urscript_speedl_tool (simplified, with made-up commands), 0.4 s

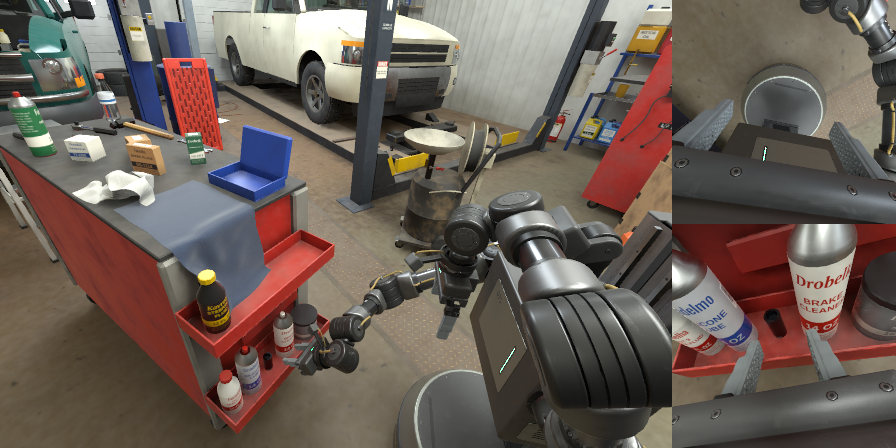R -90 886 580, -72 58 39, 50 3 87, 50. L 248 493 437, 0 100 0, 18 0 98, 110. Camera 1368, 3 55 84, 100 -5 0

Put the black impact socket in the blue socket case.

right: speedl(in_tool([-0.003, -0.029, 0.029, -0.09, 0.02, -0.02]), a=5)
right: rq_move(138)
left: speedl(in_tool([0.001, -0.001, 0.000, 0.00, 0.00, 0.00]), a=5)
left: rq_move(0)
